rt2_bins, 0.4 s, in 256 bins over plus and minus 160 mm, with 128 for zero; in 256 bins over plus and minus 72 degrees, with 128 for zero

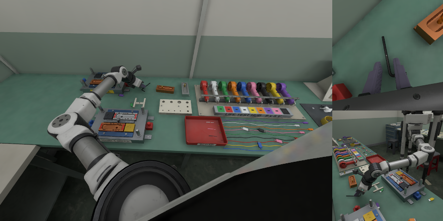R 914 -122 32, 30 -52 -80, -86 -51 0, 22. Base. Head -22 52. Camera 240 -28 592, 57 -23 -79, -38 -93 0

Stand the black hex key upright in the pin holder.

0 133 120 116 128 128 128 203 128 128 128 128 128
